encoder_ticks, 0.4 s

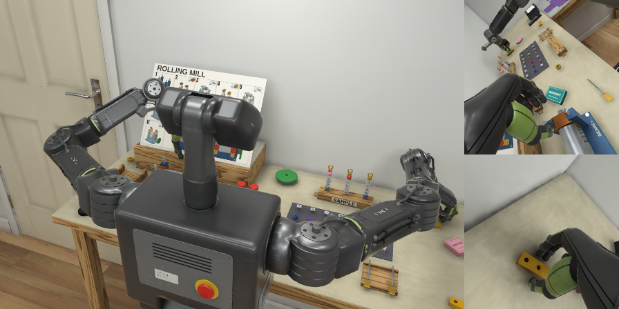R joints 86 41 -97 43 57 -78 89, 617 -525 18, 0 -1 -100, 18 -98 1, 37, tips 15 21 125, 24 72 126, 6 73 126, -10 40 66, -22 39 60. L joints 82 61 -60 103 122 -86 -43, 403 213 189, -3 -6 -100, 0 100 -6, 36, tips 15 -21 124, 21 -72 125, 4 -73 125, -12 -73 122, -27 -75 109. Torso joints 366. Base. Camera -545 -265 821, 81 29 -51, 35 -94 2
3031,2514,943,2538,2696,1156,3056,37,15,21,125,24,72,126,6,73,126,-10,40,66,-22,39,60,2982,2747,1370,3223,3436,1067,1558,36,15,-21,124,21,-72,125,4,-73,125,-12,-73,122,-27,-75,109,366,0,0,2048

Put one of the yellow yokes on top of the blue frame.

3024,2512,945,2533,2695,1162,3057,37,15,20,125,24,73,125,6,73,125,-10,40,65,-21,39,60,2982,2747,1369,3222,3436,1067,1558,36,15,-20,124,21,-72,125,4,-72,125,-12,-73,122,-27,-75,109,366,0,0,2048
